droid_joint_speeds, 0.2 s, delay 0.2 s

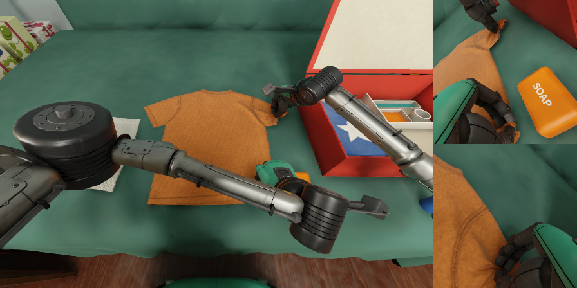R joints 72 41 -46 93 33 -69 40, 703 -208 15, 1 0 -100, 100 -2 1, 4, tips 16 40 122, 23 59 125, 6 58 123, -10 41 57, -22 41 52. L joints 102 -1 -100 107 36 -98 108, 441 -145 14, 0 0 -100, -100 2 0, 2, tips 16 -40 122, 22 -56 124, 6 -58 123, -10 -41 57, -21 -41 51. Torso joints 21. Base. Head 0 27. Camera 294 0 436, 56 0 -83, 0 -100 0

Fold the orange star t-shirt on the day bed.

[0.00, 0.01, 0.01, 0.00, 0.01, 0.00, -0.01, 1.00, 0.006, 0.044, -0.014, 0.000, -0.019, -0.005, -0.001, -0.020, -0.006, 0.000, 0.000, 0.000, 0.000, 0.000, 0.000, 0.00, -0.01, 0.01, -0.01, 0.00, 0.00, -0.01, 1.00, 0.006, -0.041, -0.024, -0.008, 0.023, -0.008, 0.000, 0.026, -0.009, 0.000, 0.000, 0.000, 0.000, 0.000, 0.000, 0.000, 0.000, 0.000, 0.00, 0.00, 0.00]
